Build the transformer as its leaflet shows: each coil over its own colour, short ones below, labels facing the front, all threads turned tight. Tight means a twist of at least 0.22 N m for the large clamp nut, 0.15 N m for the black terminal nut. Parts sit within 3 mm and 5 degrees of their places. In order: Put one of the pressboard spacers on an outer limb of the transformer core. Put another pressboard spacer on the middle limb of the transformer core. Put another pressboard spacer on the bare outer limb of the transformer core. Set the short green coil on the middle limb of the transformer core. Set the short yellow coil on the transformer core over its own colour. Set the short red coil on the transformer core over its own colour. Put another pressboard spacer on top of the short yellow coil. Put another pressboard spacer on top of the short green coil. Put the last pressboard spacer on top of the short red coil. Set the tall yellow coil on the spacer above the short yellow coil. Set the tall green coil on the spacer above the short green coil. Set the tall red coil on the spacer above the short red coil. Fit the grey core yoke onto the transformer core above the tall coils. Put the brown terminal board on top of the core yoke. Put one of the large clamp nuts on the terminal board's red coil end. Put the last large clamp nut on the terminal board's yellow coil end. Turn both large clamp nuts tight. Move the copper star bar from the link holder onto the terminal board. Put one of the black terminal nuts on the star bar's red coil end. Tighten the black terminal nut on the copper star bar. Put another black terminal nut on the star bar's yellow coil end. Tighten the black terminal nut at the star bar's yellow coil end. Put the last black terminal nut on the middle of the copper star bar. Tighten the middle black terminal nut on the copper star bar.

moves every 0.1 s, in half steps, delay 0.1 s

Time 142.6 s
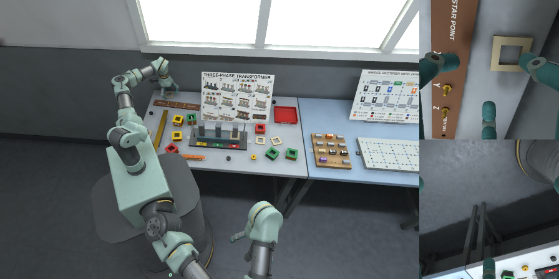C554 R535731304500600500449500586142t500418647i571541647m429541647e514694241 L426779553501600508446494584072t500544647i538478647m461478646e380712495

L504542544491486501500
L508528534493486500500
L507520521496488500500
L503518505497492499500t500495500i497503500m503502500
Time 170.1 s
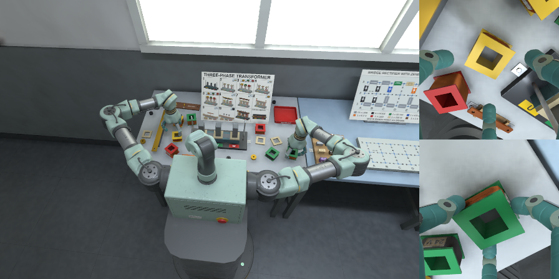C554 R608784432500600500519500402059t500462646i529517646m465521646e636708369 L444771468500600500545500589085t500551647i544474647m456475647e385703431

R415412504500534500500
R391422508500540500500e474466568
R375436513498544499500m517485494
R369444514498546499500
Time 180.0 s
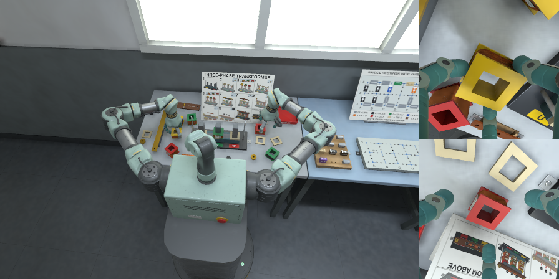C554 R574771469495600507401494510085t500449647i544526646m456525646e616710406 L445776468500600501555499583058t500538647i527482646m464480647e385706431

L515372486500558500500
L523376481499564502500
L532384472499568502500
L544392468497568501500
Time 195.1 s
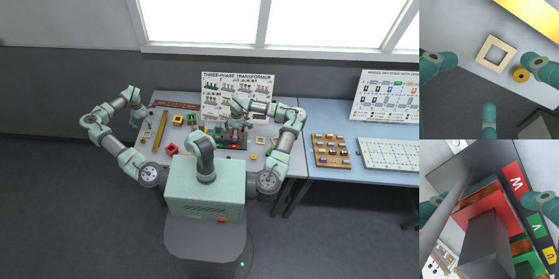C554 R530773459501600500408500460076t500454646i540523647m460523647e592709426 L397772479500600501580500440077t500546647i540477647m459477646e369699415

R503386499 L503586499
R508368502 L501570498
R519368504 L502548497t500496500i496502500m504502500
R532390509 L501522498t500488500i490506500m510506500
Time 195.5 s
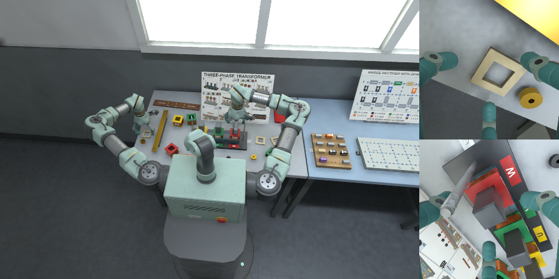C554 R530754460501600500408501460076t500453646i540523647m460523647e592696425 L397788479499600500581500441077t500546647i540477647m459477646e371705418

R548422514 Lt500488500i489506500m510506500
R573466514498502499500 L501504494498500499500t500488500i490506500m510506500
R597498508500504500500 Lt500501500i490506500m499500500
R614524488500506500500 Lt500497499i499501499m504504499
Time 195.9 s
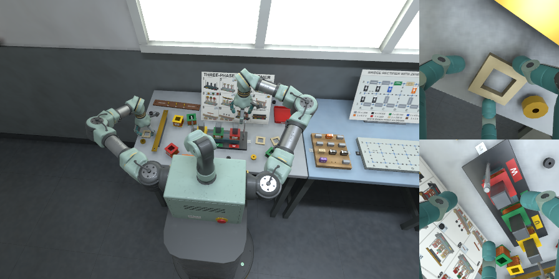C554 R539738462500600500408500460076t500453646i540523647m460523647e595686420 L397790480500600501581501441059t500537647i531482647m466480647e371707418

R617538466500508500500 Li502499500
R603562454500510500500 Lt500493499i503498500m507506499
R583584456500510500500 L500504496t500494499i502499500m506506499
R556606468500508500500 Li501500500m505507499
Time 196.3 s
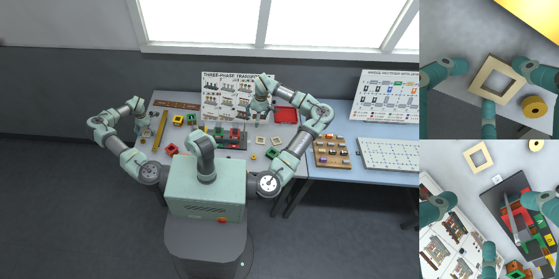C554 R559745458500600500406500465076t500453646i540523647m460523647e610691410 L397790480500600500581500441057t500536647i529483646m466479646e371707418

R534616481500506500500
R518602489500506500500
R506578494
R502542497
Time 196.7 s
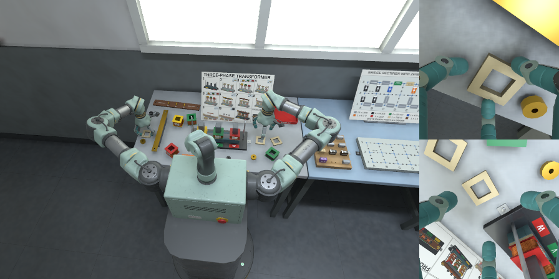C554 R567765454500600500405500469076t500453646i540523647m460523647e618703404 L398790479500600500581500441057t500536647i529483646m466479646e371707418

Li500499500
hold
hold
hold
hold
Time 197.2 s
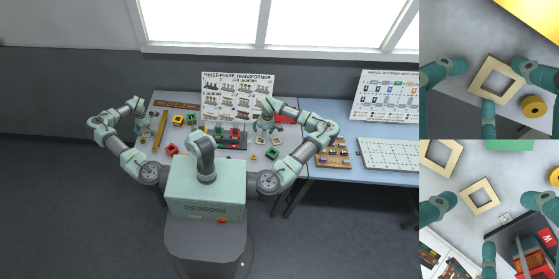C554 R568771453500600500405500470076t500453646i540523647m460523647e618707404 L398790479500600500581500441057t500536647i529482646m466479646e371707419

R498496499
R497496501
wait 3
L499494497
L499480497
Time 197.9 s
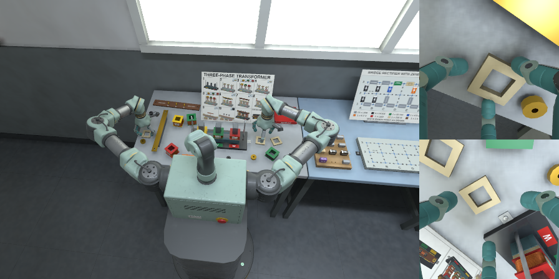C554 R567771454500600500405500470076t500453646i540523647m460523647e618707404 L398790479500600500581500441057t500536647i529482646m466479646e371707419

L502454497i498502500m506506499
L505424496
L515392490
L526370483
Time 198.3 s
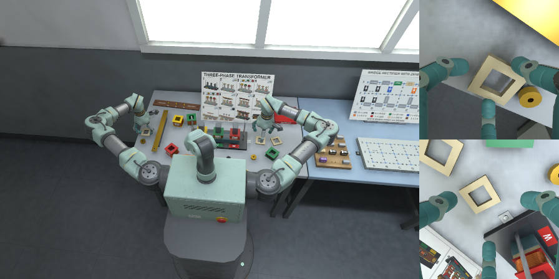C554 R567771454500600500405500470076t500453646i540523647m460523647e618707404 L398784479500600500581500441055t500536647i528483646m467479647e370704417

L548364470
L569372457
L594396441
L613422429
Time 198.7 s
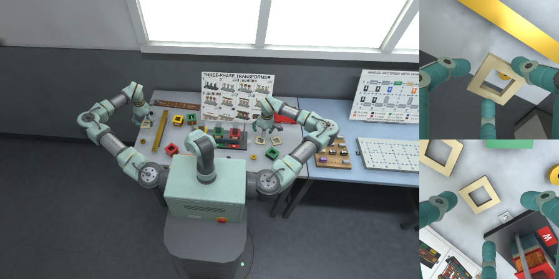C554 R567771454500600500405500470076t500453646i540523647m460523647e618707404 L405760475500600501581500441055t500536647i527484646m467479647e369693414

L626450423
L635468423
L640472434e559468553
L642468446
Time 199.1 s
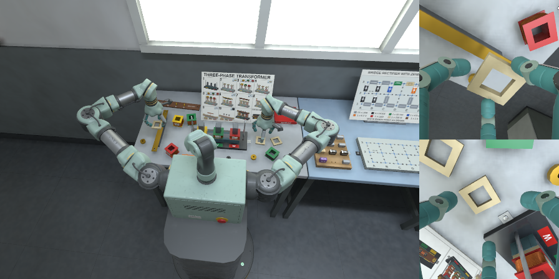C554 R567771454500600500405500470076t500453646i540523647m460523647e618707404 L427749462499600501581501441055t500536647i527484646m467479647e373687417

L645456469498502499500
L644446491
L639436520
R499498497 L628434542
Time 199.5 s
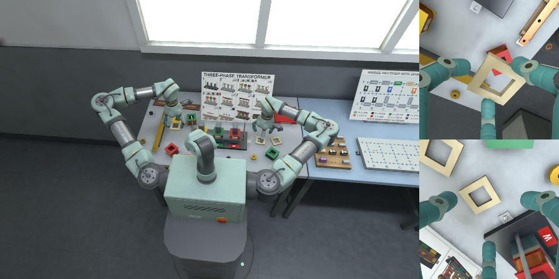C554 R567771454500600500405500470076t500453646i540523647m460523647e618706404 L454742455499600500580501440055t500536647i527484646m467479647e389679429

L614456555
L599488553
L574542543
L551584532
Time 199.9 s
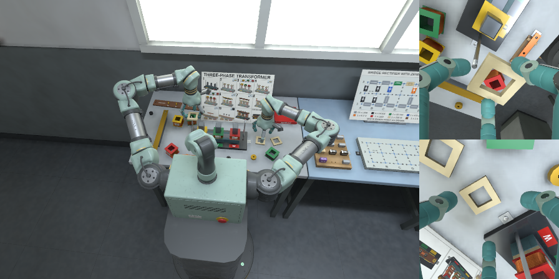C554 R568771454500600500405500470076t500453646i540523647m460523647e618706404 L476734464499600499580500440055t500536647i527484646m467479647e411674438

L527598518
L510584506
L501548498
L498520496
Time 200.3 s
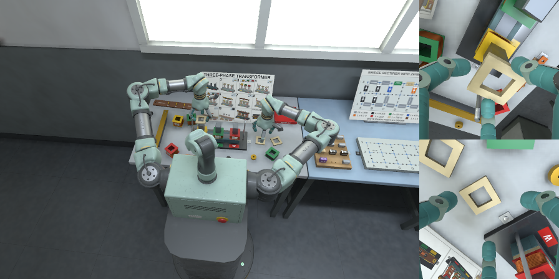C554 R568771454500600500405500470076t500453646i540523647m460523647e618706404 L484749469499600499580500440055t500536647i527484646m467479647e419683444

hold
hold
hold
hold
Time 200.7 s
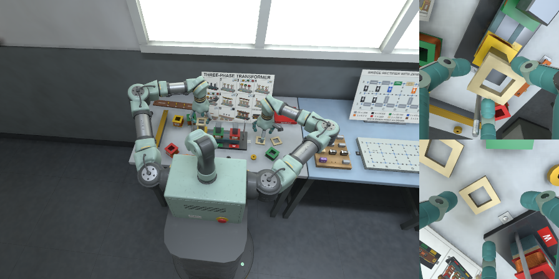C554 R568771454500600500405500470076t500453646i540523647m460523647e618706404 L484752469500600500580500440055t500536647i527484646m467479647e418685444

hold
L497498498
L494498499
hold
hold
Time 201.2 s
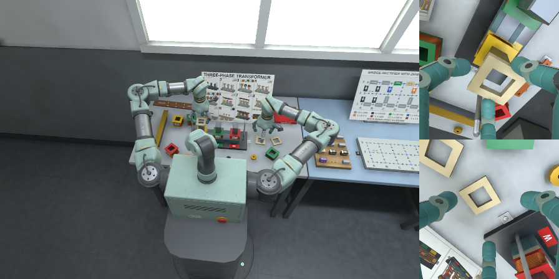C554 R568771454500600500405500470076t500453646i540523647m460523647e618706404 L483752469500600500580500440055t500536647i527484646m467479647e418685444

hold
L499500497
L500502496503498499500
L500508493504498500500
L499510495504498500500
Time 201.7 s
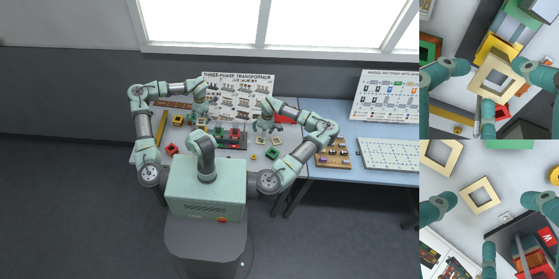C554 R568771454500600500405500470076t500453646i540523647m460523647e618706404 L484753469500600501581500441055t500536647i527484646m467479647e418685444

L498514496
L499520497
L499532497
L499544497
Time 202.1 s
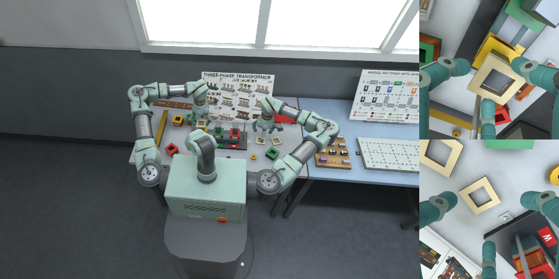C554 R568771454500600500405500470076t500453646i540523647m460523647e618706404 L484756469500600502581501441055t500536647i527484646m467479647e418687444

L499550497
L498552496
L498542496
L498528499t500496499m504505499
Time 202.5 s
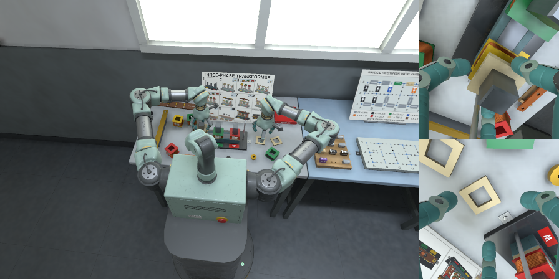C554 R568771454500600500405500470076t500453646i540523647m460523647e618706404 L484766468499600502581501441055t500536647i527484646m467479647e418693446

L498512499t500499500m501502500
Lt500501500i501500500m499500500
Lt500502500i502499500m498499500
Lt500503500i504498500m497498500
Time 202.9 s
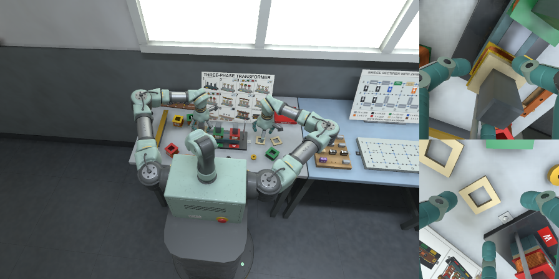C554 R568771454500600500405500470076t500453646i540523647m460523647e618706404 L484769469500600502581502441056t500537647i527484646m466478647e418695446

Lt500504500i504497500m496498500
Lt500506500i508495501m495498500
Li507496501m498500500
hold
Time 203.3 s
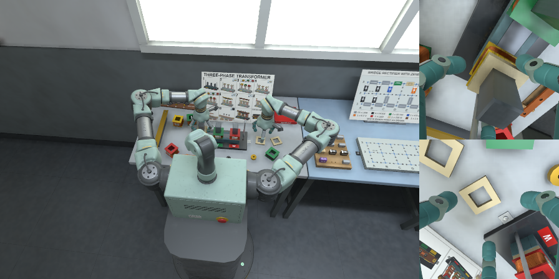C554 R568771454500600500405500470076t500453646i540523647m460523647e618706404 L484769469500600502581501441068t500542647i534480646m462476647e418695446

Li503498500m501501500
hold
Lm500501500
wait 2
R498526499t500496500i504502500m496502500 L499472497
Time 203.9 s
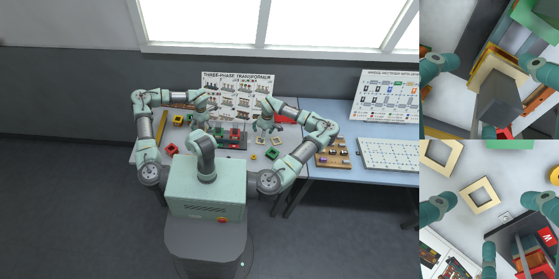C554 R568771454500600500405500470076t500453646i540523647m460523647e618706404 L484769469500600502581501441072t500544647i538478647m462478647e418695446

R498556499 L499444497t500504500i504498500m497498500
R498582496i503502500 L498406499t500507500i506497500m494497500
R499586497 L497382498i506497500
R499570497 L495362497
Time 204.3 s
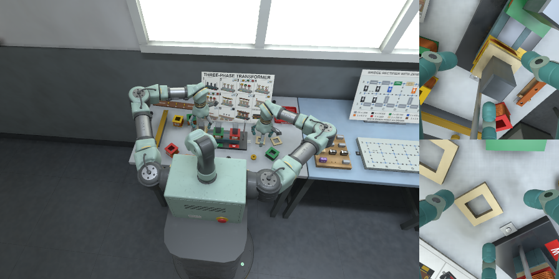C554 R567782454500600500405500470084t500450646i543525647m457525647e617712405 L483757469500600502581501441080t500549647i542476647m458476647e418690445

R499548497 L493356496
R497522498 L490360497500502500500
R497508498 L486376496
L479416497
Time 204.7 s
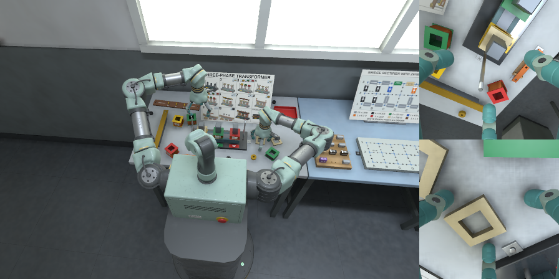C554 R567790454500600500405500470084t500450646i544525646m457525646e617718405 L482732468500600502580501441085t500551647i544475647m456475647e417674440

L470458499499502502500
Rm500501500 L454508512
L436540530500504500500
L417560551498506499500
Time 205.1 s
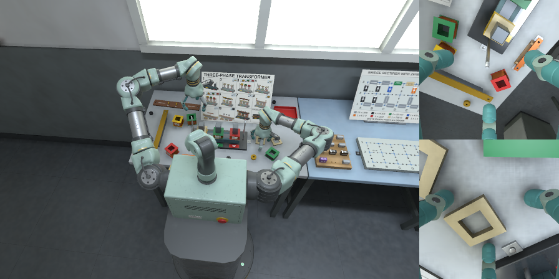C554 R567790454499600500405499470084t500450646i544525646m457525646e617718405 L476726470499600502580502440085t500551647i544475647m456475647e415668436

L407566568498508499500
Rm499502501 L403568580498508499500
Ri499501501 L406572582500508500500
L414582577500508500500
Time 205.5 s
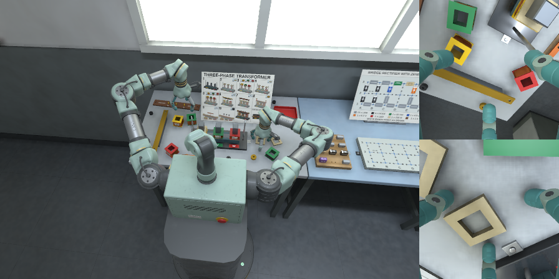C554 R567790454500600500405500470084t500449646i544525646m457524646e617718405 L459738483500600501577500436085t500551647i544475647m456475647e406676437

R499502497 L426596568500508500500
Ri499502501m498502500 L442612552499506502500
L458618536500506500500
L476604518
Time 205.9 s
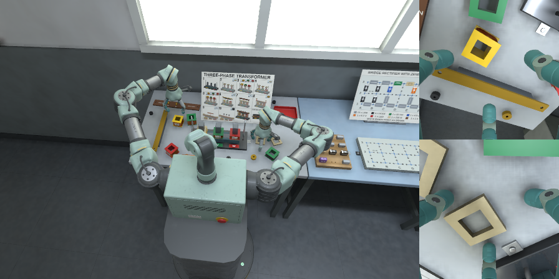C554 R567790454499600500405499470085t500449646i544525647m457525647e617718405 L446757495500600499574499432085t500551647i544475647m456475647e403688439

L489578507
Ri498502500 L497542501502500501500
L499516497
hold
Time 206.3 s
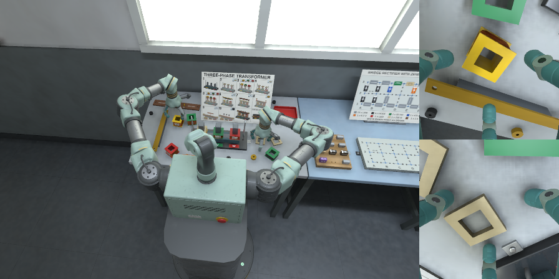C554 R567790454500600500405499470085t500449646i544525647m456526647e617718405 L444771497500600499573500431085t500551647i544475647m456475647e403697441

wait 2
R499504497m499500500
R499506497t500504500i495499500m503498500
Rt500512500i489494500m510494500
Rt500512500
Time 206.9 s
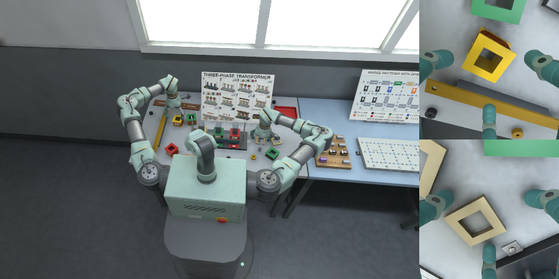C554 R567790454499600500405499470085t500450646i544525646m456526646e617718405 L444771497500600500573500431085t500551647i544475647m456475647e403698441

Rt500512500i489494500m510494500
Rt500512500i490494500m510494500
Rt500511500i490494500m510494500
Rt500499500i490494500m499500500 L501498498
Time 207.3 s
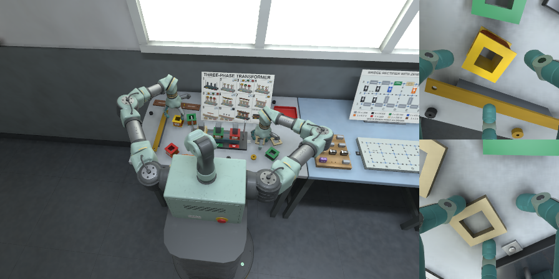C554 R567790454500600500405500470062t500464647i535520646m465521647e617718405 L444771497500600500573500431085t500551647i544475647m456475647e403698441

Rt500503499i499500500m504496499
Ri501501499
Rt500507499i501501500m507495499
Rt500506499
Ri499499500m506494499
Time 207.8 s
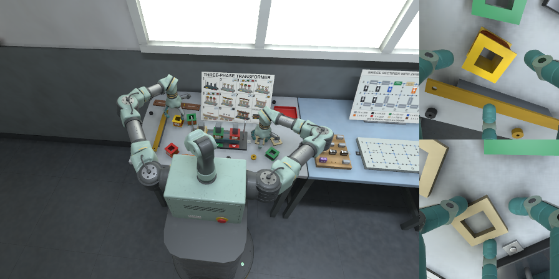C554 R567790454500600501405500470056t500465647i528517646m465522647e617718405 L444771497500600500573500431085t500551647i544475647m456475647e403698441

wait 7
Ri499501500m506493499
hold
hold
R500496496
R499484495
R500460496498498499500i500499500
R499434497
